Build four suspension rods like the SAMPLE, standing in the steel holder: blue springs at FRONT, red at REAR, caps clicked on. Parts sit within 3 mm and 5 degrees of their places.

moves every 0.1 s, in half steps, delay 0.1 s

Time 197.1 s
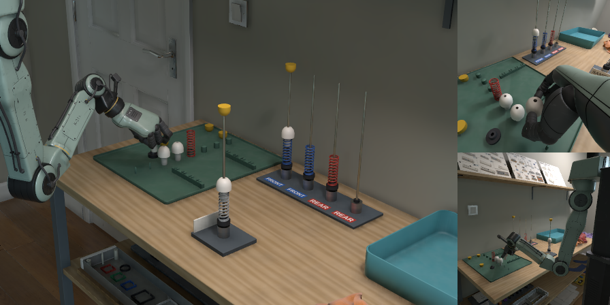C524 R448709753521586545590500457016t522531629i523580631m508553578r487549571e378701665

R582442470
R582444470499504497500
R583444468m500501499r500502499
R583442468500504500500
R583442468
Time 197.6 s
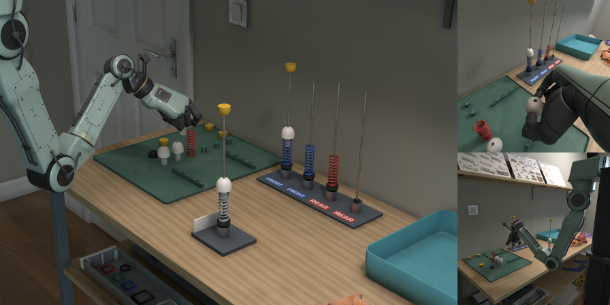C524 R471692745523586545589500455017t522531629i523580631m508554576r487551568e389697674

R582444470501504498500
R582444470
R582444470499502497500
R583444468498504499500
R583444468
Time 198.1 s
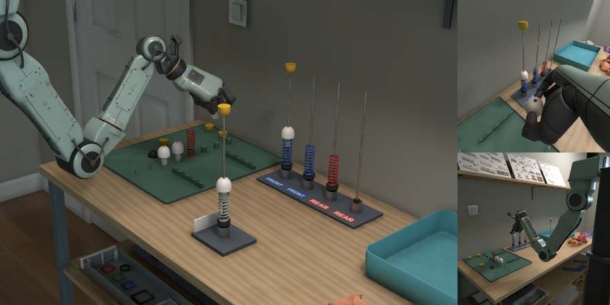C524 R494677737524586545588500453017t522531629i523580631m508555576r487552568e407690681

R582442470501504498500
R583442468
R583442468
R582442470501504498500
R582442470
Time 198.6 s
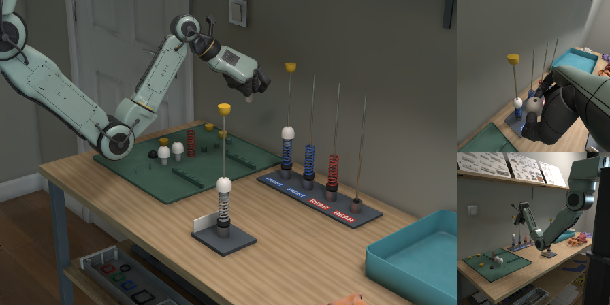C524 R515662729525586544587500451017t522531629i523580631m508555576r487552568e427678684

R582444470
R583444468499504497500
R582444470
R578446472501504498500
R572450473
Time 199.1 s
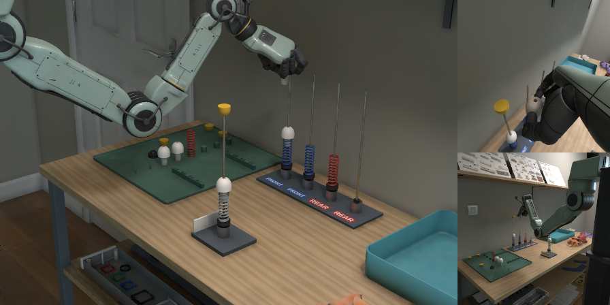C524 R541645720526586543586500448017t522531629i523580631m508555576r487552568e445661683

R557460478
R538472486499502497500
R519486496
R506496502
hold
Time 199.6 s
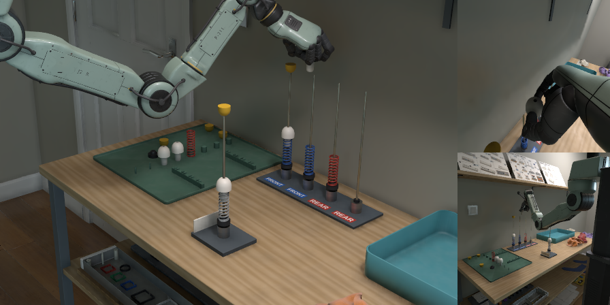C524 R555636715527586543585500447017t522531629i523580631m508555576r487552568e454649681

hold
hold
R505502508501500498500
R512506518
R516510523503500499500
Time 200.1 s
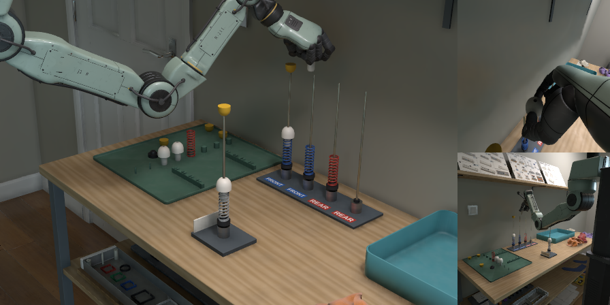C524 R556636716528586543585499447017t522531629i523580631m508555576r487552568e454649681

R515510521
R508512513
R502512504
R499516502
R500518500
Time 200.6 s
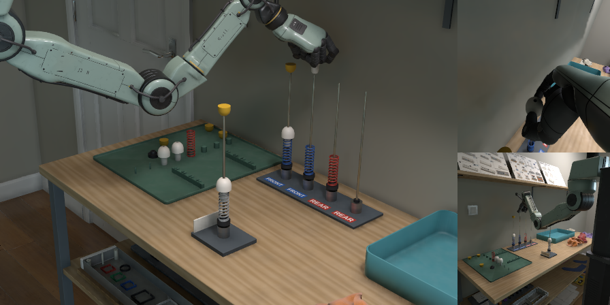C524 R559639721528585544585500447017t522531629i523580631m508555576r487552568e454648683

R500528500
R498540499
R498562499
R500582500
R500596500
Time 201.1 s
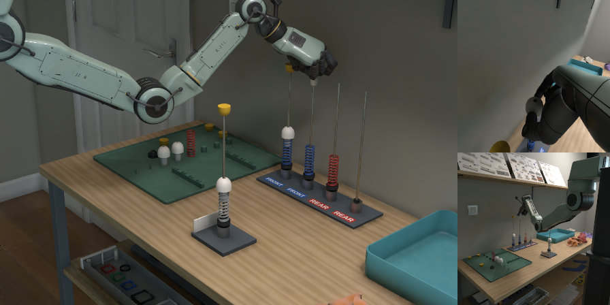C524 R559649721528585544585500447017t522531629i523580631m508555576r487552568e451654681

R500600500
R500600500
R498598499
R498590499
R498578499
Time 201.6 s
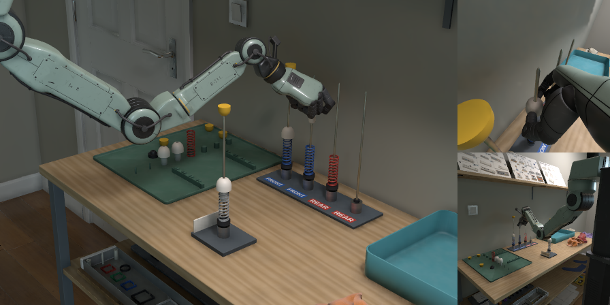C524 R559677721528585544585500447017t522531629i523580631m508555576r487552568e443666678

R500554500
R500532500
R498514499
hold
hold
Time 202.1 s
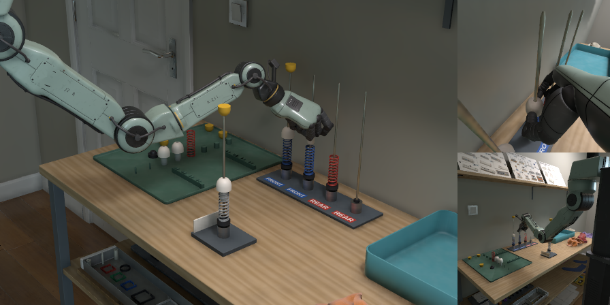C524 R559690721528585545585500447017t522531629i523580631m508555576r487552568e439671676

hold
R502504501
R502510501
R500514500
R500516500
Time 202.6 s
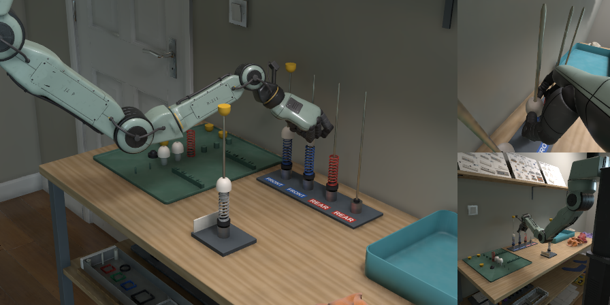C524 R559692721528585544585500447017t522531629i523580631m508555576r487552568e439671676

R500522500
R500528500
R500526500
R500520500
R500512500
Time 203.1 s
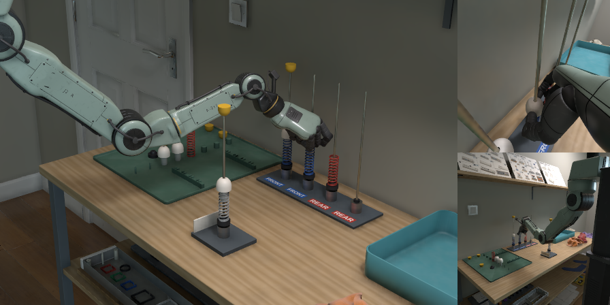C524 R559699721528585544585500447017t522531629i523580631m508555576r487552568e438672676

hold
hold
hold
Rt500503499i501496499
Rt499500500i500499500
Rt500499500i500501500
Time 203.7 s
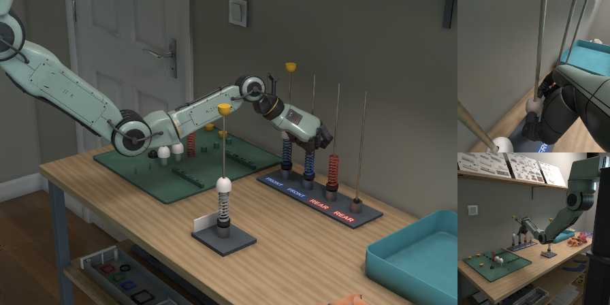C524 R559700721528585544585500447017t522531629i523580631m508555576r487552568e438672676

hold
Rt500499500i500501500
Rt500498500
Rt500494501i499505499m500500501r500500501
Rt500491501i499509499m500499506r500498505
Rt500494500i499507499m500499507r500499506
Rt500499499m500500507r500499506
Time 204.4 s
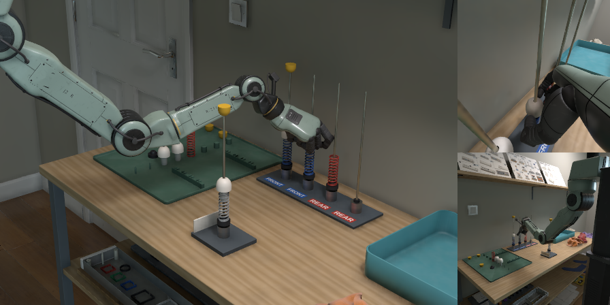C524 R559700721528585544585500447030t522522630i522589631m508554580r487551571e438672676

Rm500500507r500499506
Rm500499506r500498505
Rr500498504
Rm500499502
hold
hold
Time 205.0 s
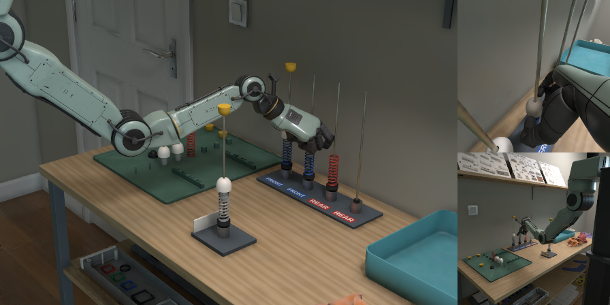C524 R559700721528585544585500447029t522523629i522590630m508552589r487548579e438672676

R488500492
R478500483
R458500477
R438500478
R423504500500498500500
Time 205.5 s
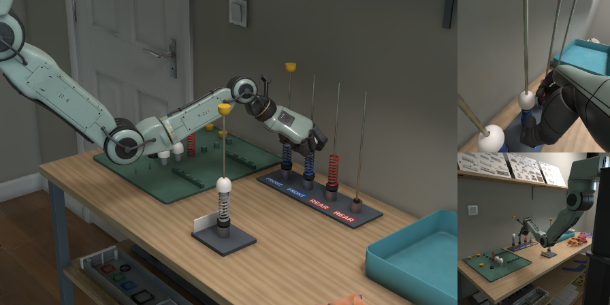C524 R552700717528585544585499447029t522523629i522590630m508552589r487548580e433677673

R413506527499496502500
R408510545
R407510551499496502500
R407510551
R408510550499496502500
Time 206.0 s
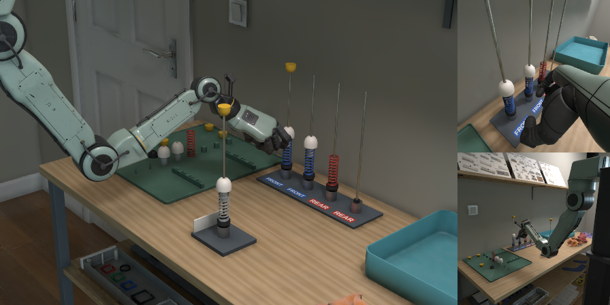C524 R530701724527585545586499449029t522523629i522590630m508552589r487548580e416688672

R408510552499496502500
R408508552499496502500
R407508551499496502500
R407510551499496502500
R407510551501496503500
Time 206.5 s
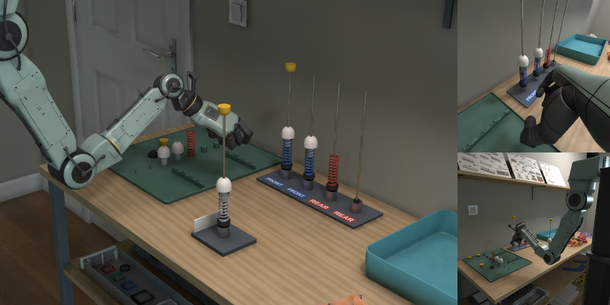C524 R501704738526586544587499451029t522523629i522590630m508552589r487548580e401694673

R407510551501496503500
R407510551499496502500
R407510551499494502500
R407508551
R407510551499496502500
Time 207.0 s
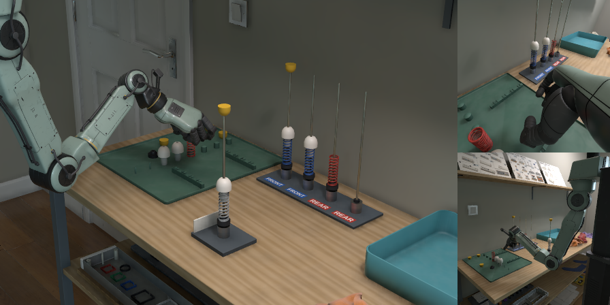C524 R475707752524586545589499454029t522523629i522590630m508552589r487548580e389698673

R410512551499496502500
R417518546501496503500
R439534534
R462548521499498502500
R483544511
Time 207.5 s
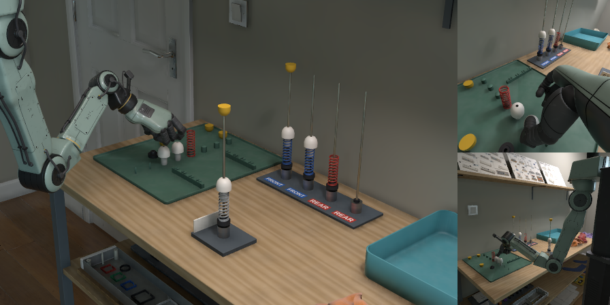C524 R453713763522586545590499456029t522523629i522590630m508552589r487548580e382698674

R495532504
R500516500
hold
hold
R500506500
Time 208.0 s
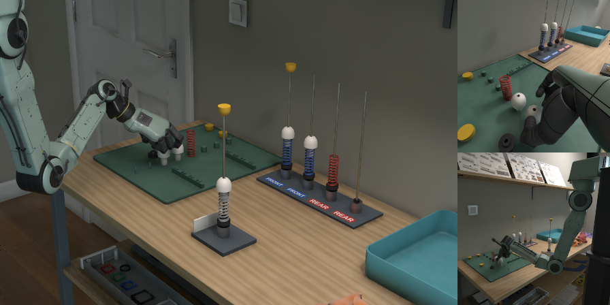C524 R452719763522587545590500457029t522523629i522590630m508552589r487548580e380699672

R500516500
R498526499
R498532499
R500526500
R500518500
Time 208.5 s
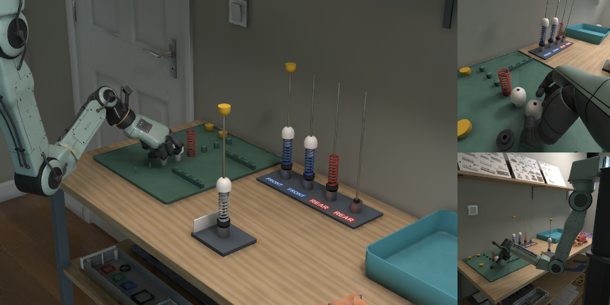C524 R452724763522587545590500457029t522523629i522590630m508552589r487548580e380699670

R500508500
hold
R500500500
hold
Rt500501500i500498500
Rt500504500i500495500
hold
Ri501495500
